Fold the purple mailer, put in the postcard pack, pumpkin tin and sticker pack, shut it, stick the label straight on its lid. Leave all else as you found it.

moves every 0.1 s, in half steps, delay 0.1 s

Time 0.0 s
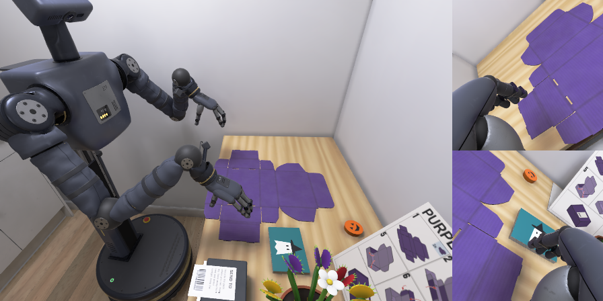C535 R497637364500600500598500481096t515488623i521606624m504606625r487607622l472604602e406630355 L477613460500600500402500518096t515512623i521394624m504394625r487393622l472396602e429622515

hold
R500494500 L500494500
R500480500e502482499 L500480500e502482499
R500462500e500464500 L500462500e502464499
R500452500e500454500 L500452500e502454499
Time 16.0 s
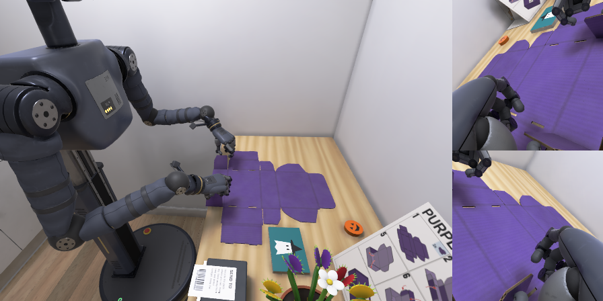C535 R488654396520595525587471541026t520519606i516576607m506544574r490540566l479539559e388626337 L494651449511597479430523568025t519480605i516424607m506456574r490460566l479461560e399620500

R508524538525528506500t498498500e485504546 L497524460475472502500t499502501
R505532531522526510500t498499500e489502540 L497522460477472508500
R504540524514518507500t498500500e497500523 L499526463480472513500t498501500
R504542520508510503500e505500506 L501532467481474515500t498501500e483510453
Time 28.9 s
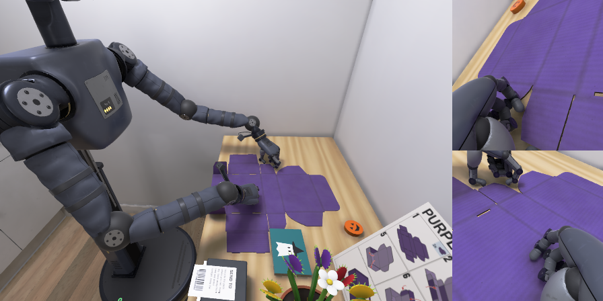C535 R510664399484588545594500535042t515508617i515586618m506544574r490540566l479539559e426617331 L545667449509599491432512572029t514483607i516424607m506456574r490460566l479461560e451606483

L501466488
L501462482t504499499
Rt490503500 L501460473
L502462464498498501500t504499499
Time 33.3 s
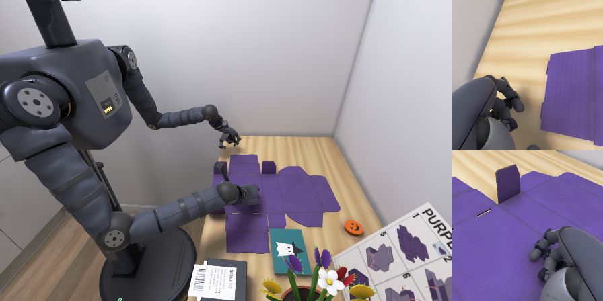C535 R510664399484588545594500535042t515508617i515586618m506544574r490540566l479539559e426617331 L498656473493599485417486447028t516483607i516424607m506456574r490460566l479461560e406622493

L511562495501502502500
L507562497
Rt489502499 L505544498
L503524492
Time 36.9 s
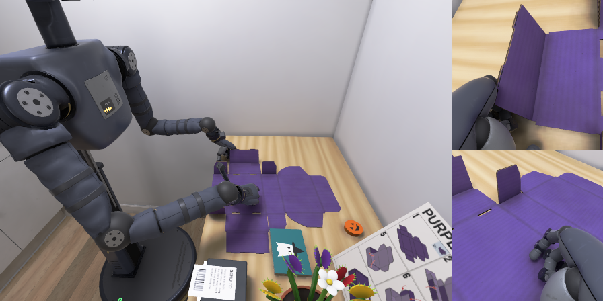C535 R510664399484588545594500535041t515509617i515586618m506544574r490540566l479539559e426617331 L495666457493596471416479450028t516483607i516424608m506456575r490460566l479461560e402625484

Rt491501500 L503508477
L502504486
hold
L503504492i500501501
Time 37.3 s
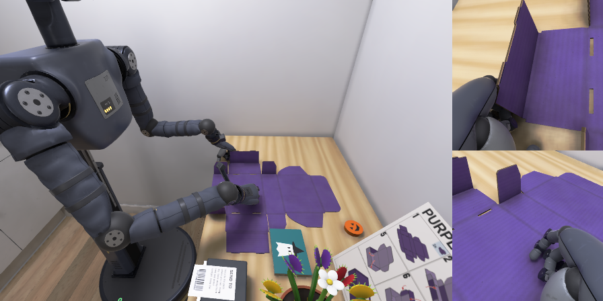C535 R510664399484588545594500535042t515508617i515586618m506544574r490540566l479539559e426617331 L494667454492596472416478450029t516483607i516422607m506456575r490460566l479461560e402626482

Li500502501
L504502494498502501500
L502494495496510500500
L502484495492518497500i500503501
L502476495491524495500
L500472491490526493500i501504500
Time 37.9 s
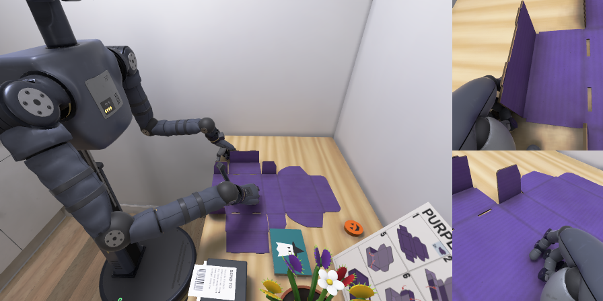C535 R510664399484588545594500535042t515508617i515586618m506544574r490540566l479539559e426617331 L494665454492595470414478455029t516483607i516422608m506456575r490460566l479461560e401625484

L501468487488530492500i501505499
L501466482487534490500
Rt491501501 L500470476486538489500i501505499
L498478470488538488500
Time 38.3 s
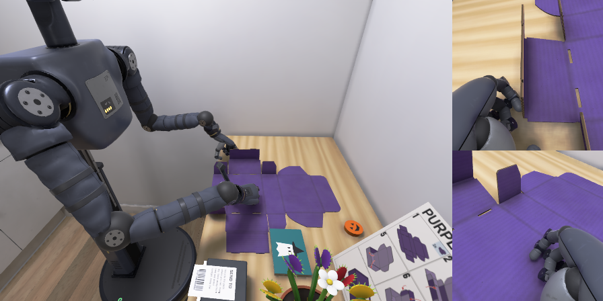C535 R510664399484588544594500535042t515508617i515586618m506544574r490540566l479539559e426617331 L494658453491593465405481474029t516483607i516423608m506456575r490460566l479461560e401623492

L496486462492538488500
L495494460496534491500
L496504486498512501500
Rt492502500 L504506524501484508500i500501502
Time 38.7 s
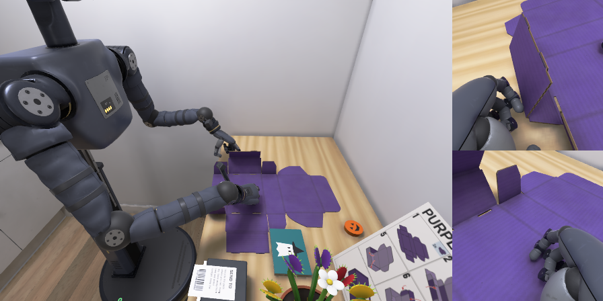C535 R510664399484588544594500535042t515508617i515586618m506544574r490540566l479539559e426617331 L493653448491592462401489498027t516483607i517426606m506456575r490460566l479461560e401621498

L508496547506470513500
R496518500t495502500i500499500 L507488550508470512500i500500501
R497494497t495501499i500499499 L502478539511482506500i500499500
R498464495t497502496i500497496 L497468523514496498500i500498499
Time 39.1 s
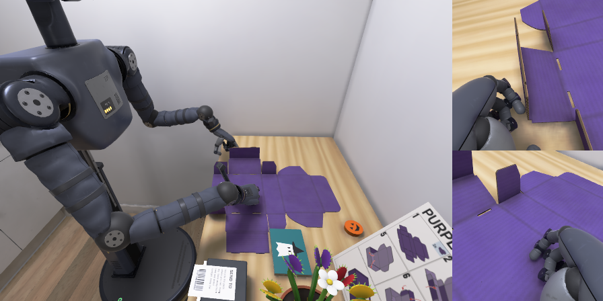C535 R510664399484588544594500535041t516509617i515586618m506544574r490540566l479539559e426617331 L494653455490593463403483482027t516483607i516426608m506456575r490460566l479461560e401621497

R500428491t501503500i500496500m500500499r500500499 L491458509517512490500i500498499
R500408485t504508499i501491499m500500497r500500497l500501498 L483452497519522485500e499482533
R496408480500498496500t502501497i500498495m500499500r499500500l500500501 L483452490516528482500
R493418479498494495500t501501498i500501499m500500501l500500501 L487456486512530484500
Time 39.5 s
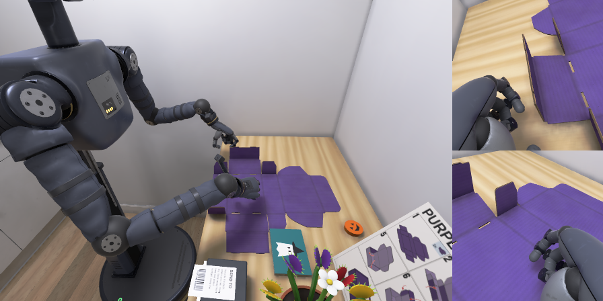C535 R510652397485588544594499535034t514513616i515580617m506544573r490540565l479539559e426616327 L492645458494597475401491486028t516483607i516424607m506456575r490460566l479461560e401619502

R487444480495486489500t501506498i501496499m500500499r500500499l500500499 L494468476506530484500
R478466479493478484500t501501496i500500497m500500501r501500500l501500500 L500476470502532486500
R470482481492472482500t500502500i500497498m500500499r500500499l501500500 L500482465499534487500
R468488482491470480500t500495498i500503496m500500501r500500501l500500501 L501482462498536486500
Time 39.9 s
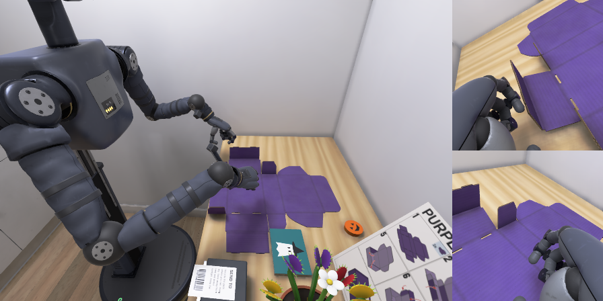C535 R507639392488591540590492543027t516518612i516576613m506544573r490540565l479539558e425613319 L491637454501598482400503508028t516483607i516424607m506456575r490460566l479461560e401616507

R468492482490468478500t500498500i500501500 L501482462496534486500
R469492479488468479500t500504498i500497499m500500498r500500498l500500499 L501482462496534486500
R469492479489468481500t500500499i500501500m500500501r500500501l500500501 L501484462496534486500
R467490480491470480500t500503499i500497498m500500499r500500499l501500499 L501484462496536486500
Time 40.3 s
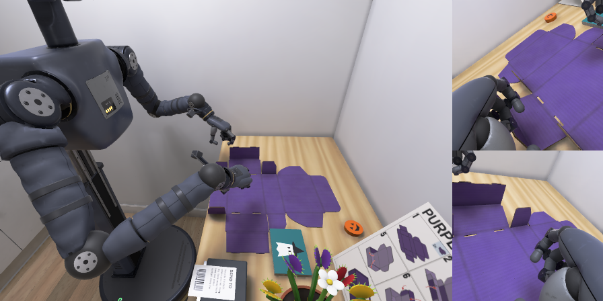C535 R501637388495595531576483563030t516516611i516578611m506544573r490540565l478539559e422610311 L491633446506598479406513533028t516483607i516424607m506456575r490460566l479461560e404613511

R467490480490470478500t500499497i500501497m500500502r500500501l500500501 L501482462496536486500
R469492479490468478500t500501500i500499500m501500500 L502484466497532488500
R469492479491468480500t500499497i500501498m500500501r500500501l500500501 L502490479497518493500
R469490479491470480500t500500498i500500499 L501498493498506496500
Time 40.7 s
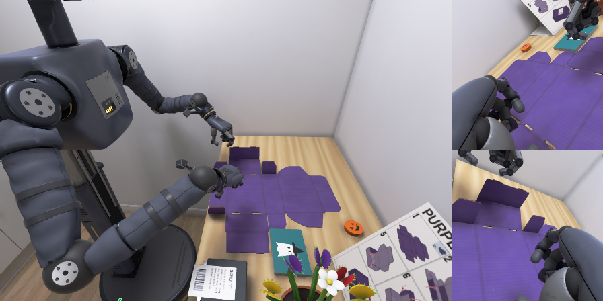C535 R494635383504597524556478580028t516517609i516577609m506543574r490540565l478539559e419606303 L492630438510596475419522555028t516483607i516424607m506456575r490460566l479461560e409610514

R467490480488470479500t500500499i500499499l501500500
R467492480488468479500t500501499i500499500 L498500501
R467492480491468480500
R470492481492472482500
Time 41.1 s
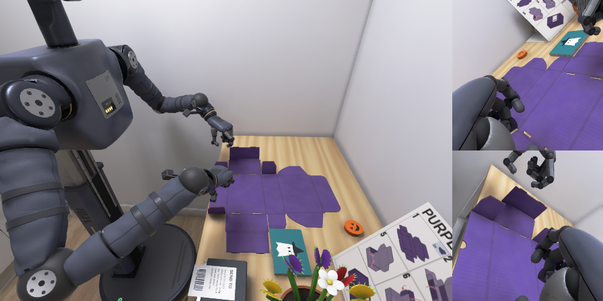C535 R488633378515597518533478592028t516517607i516576608m506543574r490540566l479539560e415601296 L492629437511596474421524557028t516483607i516424607m506456575r490460566l479461560e410610514

R482496488494482487500i500501500
R494498496
hold
hold
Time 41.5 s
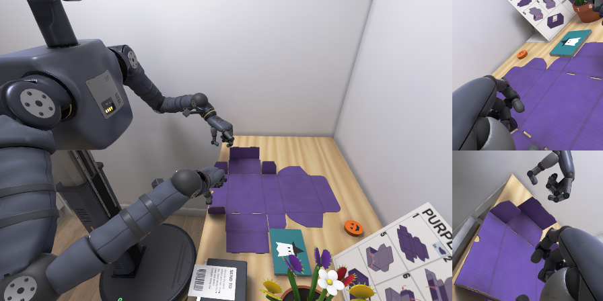C535 R484632376522596517517479596027t516518606i516576608m506543574r490540566l479539560e413598292 L492629437511596474421524557028t516483607i516424607m506456575r490460566l479461560e410610514

R500500500
hold
L497498499
L497496499
L497496499
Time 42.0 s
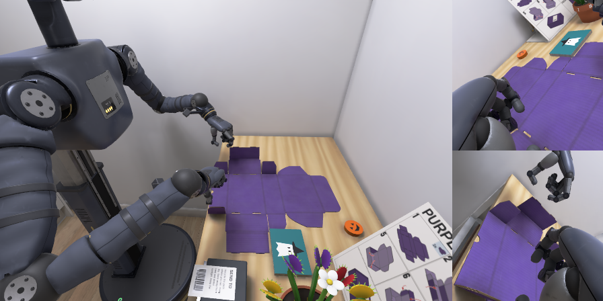C535 R484631376521596517517479596027t516518606i516577608m506543574r490540566l479539560e413598292 L492629437511596474421524557028t516483607i516424607m506456575r490460566l479461560e410610514

hold
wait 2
Lt500500501i500499502
Lt501503507i499494509
Lt502512515i498483516
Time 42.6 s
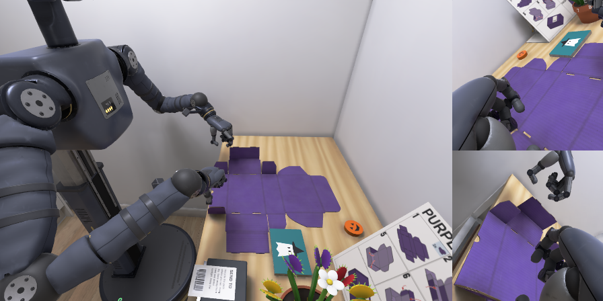C535 R484631376521596517518479596027t516518606i516577608m506543574r490540566l479539560e413598292 L491629437511596474421524557029t516483607i516423609m506456575r490460566l479461560e410610514

Lt498522515i499479514
Lt496524509i500480506
Lt498517502
Li501495499
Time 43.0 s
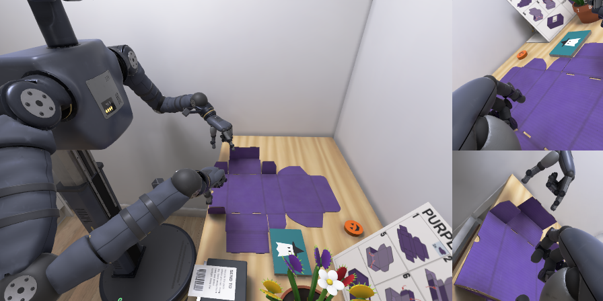C535 R484631376521596517518479596027t516518606i516577608m506543574r490540566l479539560e413598292 L491629437511596474421524557066t515507624i515397625m506456575r490460566l479461560e410610514

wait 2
Rt501499501i500500501
Rt502496507i499506509
Rt503487515i498516516
Rt498478515i499521514
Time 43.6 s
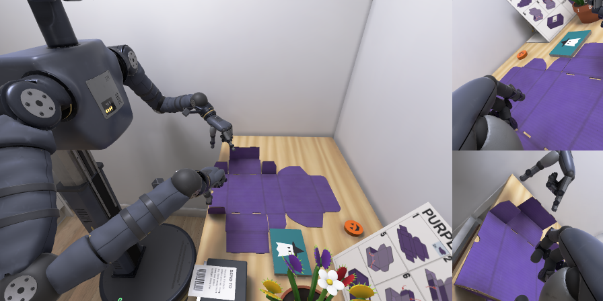C535 R484631376521596517518479596030t517517609i516578611m506543574r490540566l479539560e413598292 L491629437511596474421524557071t515512623i516396624m506456575r490460566l479461560e410610514

Rt497476509i501520506
Rt498483502
Ri501505499
Rt500498499
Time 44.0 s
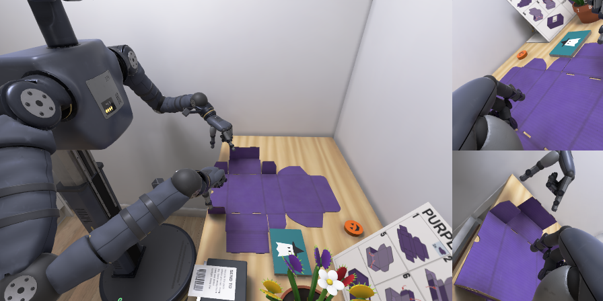C535 R484631376521596517518479596069t515490624i515604624m506543574r490540566l479539560e413598292 L491629437511596474421524557071t515512623i516396624m506456575r490460566l479461560e410610514

hold
hold
hold
hold
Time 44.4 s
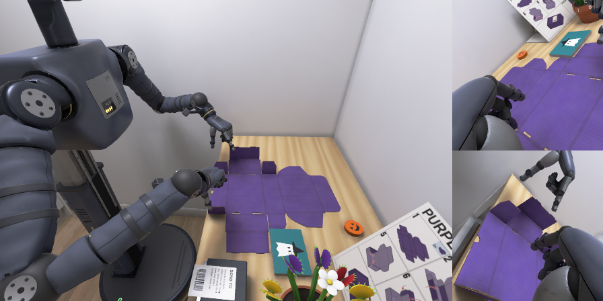C535 R484631376521596517518479596071t515488623i516605624m506543574r490540566l479539560e413598292 L491629437511596474421524557071t515512623i516396624m506456575r490460566l479461560e410610514

hold
Le493514485
Le485532461
Le477540444
Le478540435
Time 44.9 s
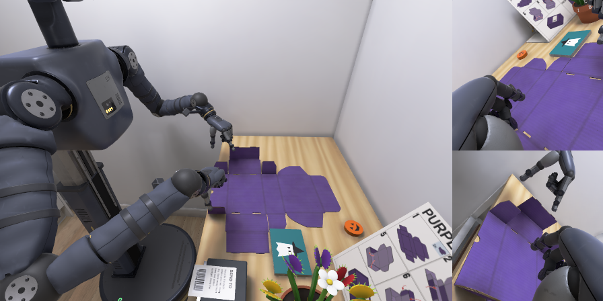C535 R484632376521596517518479596071t515488623i516605624m506543574r490540566l479539560e413598292 L491629437511596474421524557071t515512623i516396624m506456575r490460566l479461560e408613511

Le479538433
Le482534429
Le487524447
hold
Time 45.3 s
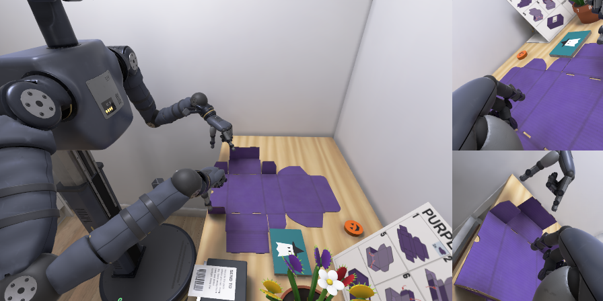C535 R484631376521596517518479596071t515488623i516605624m506543574r490540566l479539560e413598292 L491629437511596474421524557071t515512623i516396624m506456575r490460566l479461560e403621497

hold
hold
hold
L500500500
